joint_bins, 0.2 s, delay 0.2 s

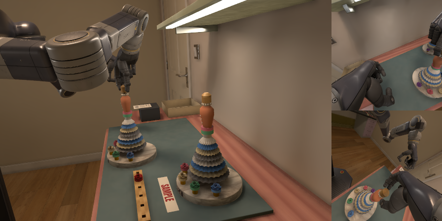R joints 24 87 -72 86 112 -82 -45, 424 11 1115, -1 0 -100, -30 95 0, 35, tips 15 22 124, 23 72 125, 6 72 126, -10 41 66, -21 39 59. L joints 75 58 -56 125 70 -93 38, 409 234 1102, 0 -34 -94, -100 0 0, 22, tips 17 -21 107, 17 -72 108, 6 -44 74, -10 -40 66, -21 -39 60. Torso joints 630. Base. Camera 422 -805 1245, 16 95 -27, 98 -19 -7

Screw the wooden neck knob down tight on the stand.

124 130 127 122 132 121 115 66 128 130 128 128 126 128 128 125 128 128 128 128 128 128 128 128 129 129 128 129 128 129 58 128 128 128 128 128 128 128 128 128 128 128 128 128 128 128 127 128 128 128
